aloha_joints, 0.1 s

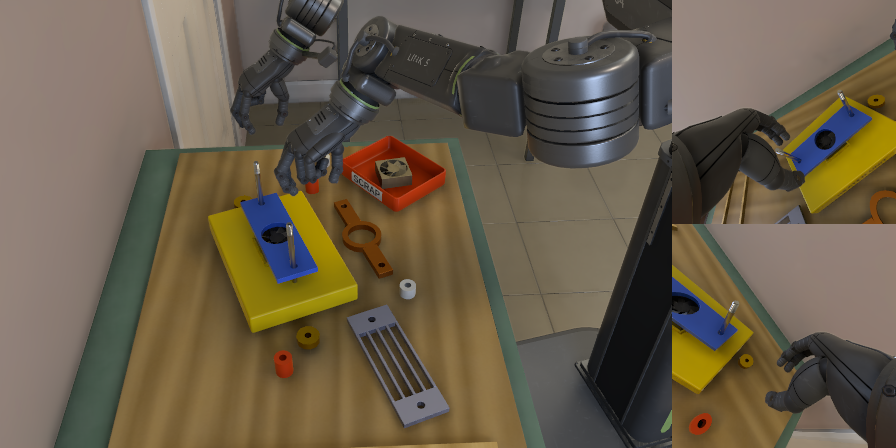R joints 91 48 -119 93 50 -37 65, 598 -240 146, 1 0 -100, 99 11 1, 36, tips 13 15 104, 20 63 105, 5 64 105, -9 34 56, -18 33 50. L joints 85 14 -103 91 45 -74 93, 566 -15 188, 2 0 -100, -100 -8 -2, 45, tips 13 -11 105, 20 -68 105, 6 -69 105, -9 -34 55, -18 -33 50. Torso joints 832. Base. Camera 699 706 757, -16 -73 -66, -97 24 -3
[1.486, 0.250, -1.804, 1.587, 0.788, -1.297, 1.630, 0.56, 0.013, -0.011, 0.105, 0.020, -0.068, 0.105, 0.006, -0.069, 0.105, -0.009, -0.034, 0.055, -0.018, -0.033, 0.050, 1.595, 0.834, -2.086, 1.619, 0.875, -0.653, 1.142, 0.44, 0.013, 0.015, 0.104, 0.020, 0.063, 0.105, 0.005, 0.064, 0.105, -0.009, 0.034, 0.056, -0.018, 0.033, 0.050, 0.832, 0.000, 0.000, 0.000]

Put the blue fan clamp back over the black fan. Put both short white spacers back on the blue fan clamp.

[1.573, 0.396, -1.936, 1.899, 0.769, -1.290, 1.760, 0.39, 0.014, -0.027, 0.102, 0.019, -0.061, 0.104, 0.005, -0.062, 0.103, -0.009, -0.034, 0.053, -0.018, -0.033, 0.048, 1.554, 0.941, -2.093, 1.747, 0.737, -0.674, 1.230, 0.45, 0.013, 0.015, 0.104, 0.020, 0.063, 0.105, 0.005, 0.064, 0.105, -0.009, 0.034, 0.055, -0.018, 0.033, 0.051, 0.830, 0.000, 0.000, 0.000]
